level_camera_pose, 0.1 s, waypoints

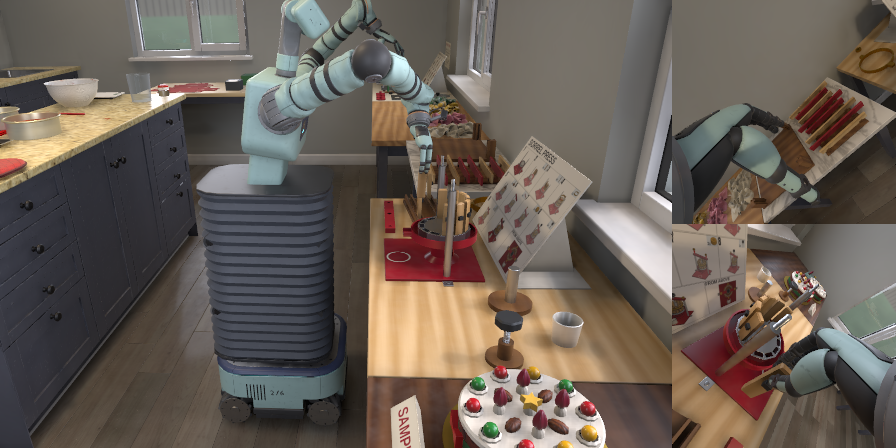R 231 418 1380, 0 100 0, -2 0 -100, 5, tips 13 31 104, 17 49 106, 3 49 105. L 189 201 2044, 0 100 0, -100 0 7, 81, tips 13 10 103, 18 -89 104, 3 -90 105. Base. Camera 629, -1 39 92, 100 2 0
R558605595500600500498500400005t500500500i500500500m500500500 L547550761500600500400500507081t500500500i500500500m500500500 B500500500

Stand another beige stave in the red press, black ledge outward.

R559606583500600500530500405000t501513495i499492497m500497499 L547550761500600500400500506081
